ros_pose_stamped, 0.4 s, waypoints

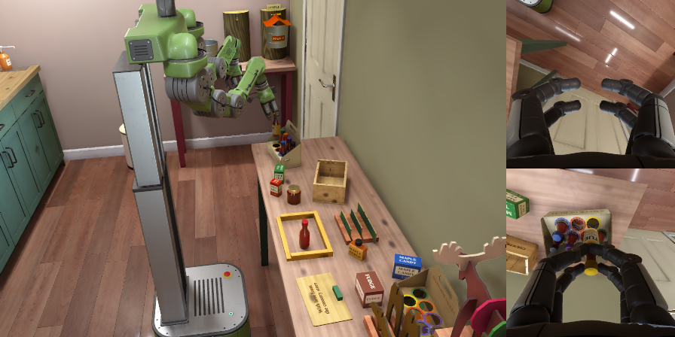R 429 328 1039, 28 3 -96, -14 99 -1, 0, tips 18 -7 144, 18 5 143, -18 17 146, -18 -16 147. L 287 729 1025, 0 0 -100, -43 90 0, 26, tips 19 21 131, 18 -21 130, -18 -22 130, -18 22 131. Base. Camera 141 -1502 1879, 9 85 -52, 99 -13 -4
right_pose: {position: {x: 0.4294, y: 0.3279, z: 1.0387}, orientation: {x: -0.068, y: 0.987, z: 0.004, w: 0.144}}
right_gripper: {position: 0.0000}
right_thumb: {thumb_x: 0.0183, thumb_y: -0.0070, thumb_z: 0.1441}
right_index: {index_x: 0.0184, index_y: 0.0051, index_z: 0.1429}
right_middle: {middle_x: -0.0184, middle_y: 0.0165, middle_z: 0.1464}
right_ring: {ring_x: -0.0184, ring_y: -0.0157, ring_z: 0.1467}
left_pose: {position: {x: 0.2870, y: 0.7294, z: 1.0246}, orientation: {x: 0.219, y: -0.976, z: -0.001, w: 0.001}}
left_gripper: {position: 0.0263}
left_thumb: {thumb_x: 0.0185, thumb_y: 0.0212, thumb_z: 0.1307}
left_index: {index_x: 0.0184, index_y: -0.0211, index_z: 0.1304}
left_middle: {middle_x: -0.0184, middle_y: -0.0216, middle_z: 0.1302}
left_ring: {ring_x: -0.0184, ring_y: 0.0216, ring_z: 0.1306}
base: {forward: 0.0000, left: 0.0000, turn_left: 0.000}

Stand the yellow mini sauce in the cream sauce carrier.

right_pose: {position: {x: 0.4291, y: 0.3325, z: 0.9938}, orientation: {x: -0.080, y: 0.986, z: 0.013, w: 0.149}}
right_thumb: {thumb_x: 0.0183, thumb_y: -0.0077, thumb_z: 0.1446}
right_index: {index_x: 0.0184, index_y: 0.0063, index_z: 0.1429}
right_middle: {middle_x: -0.0184, middle_y: 0.0080, middle_z: 0.1436}
right_ring: {ring_x: -0.0184, ring_y: -0.0071, ring_z: 0.1438}
left_pose: {position: {x: 0.2875, y: 0.7283, z: 1.0252}, orientation: {x: 0.218, y: -0.976, z: -0.001, w: 0.001}}
left_gripper: {position: 0.0266}
left_thumb: {thumb_x: 0.0185, thumb_y: 0.0221, thumb_z: 0.1314}
left_middle: {middle_x: -0.0184, middle_y: -0.0217, middle_z: 0.1301}
left_ring: {ring_x: -0.0184, ring_y: 0.0217, ring_z: 0.1305}
base: {forward: 0.0000, left: 0.0001, turn_left: 0.000}
